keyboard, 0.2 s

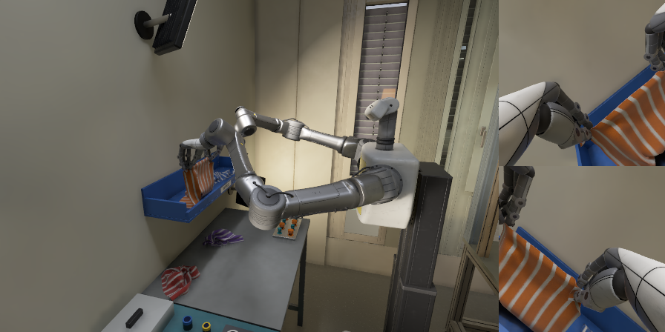R -185 326 1269, -34 94 5, -93 -34 15, 0, tips 19 52 133, 24 66 135, 6 59 136, -11 58 132. L -251 305 1083, -31 94 17, 84 35 -42, 0, tips 17 -44 135, 26 -57 136, 6 -51 135, -11 -51 132. Base. Camera 831, 0 28 96, 100 1 0

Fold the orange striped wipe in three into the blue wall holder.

L> a1 s3
